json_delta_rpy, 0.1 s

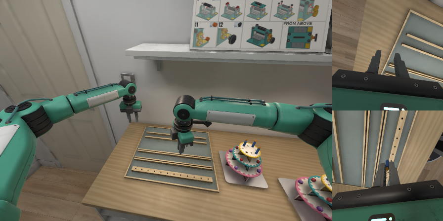R 513 9 175, 0 1 -100, -93 -38 0, 8. L 705 299 147, 0 0 -100, 19 -98 0, 30. Base. Camera 145 15 614, 82 13 -55, 15 -99 0

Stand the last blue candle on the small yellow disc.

{"right": {"position": {"x": 4.2, "y": -26.0, "z": 5.2}, "grip": 0.05}}
